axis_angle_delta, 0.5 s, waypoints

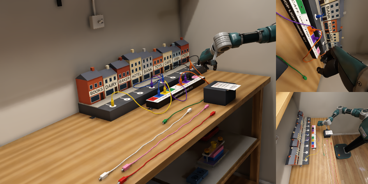R 591 -294 112, 5 -62 -78, 100 6 2, 12, tips 15 28 125, 15 66 125, 6 43 74, -10 40 66, -21 39 60. Base. Camera -160 1148 550, 62 -71 -32, -77 -64 -8

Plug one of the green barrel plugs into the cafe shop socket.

position: -4.6 -6.0 -3.7; rotation: 0.74 0.09 -0.66 12.2; gripper: 1.2; thumb: 0.0 0.0 0.0; index: 0.0 0.0 0.0; middle: 0.0 0.0 0.0; ring: 0.0 0.0 0.0; little: 0.0 0.0 0.0
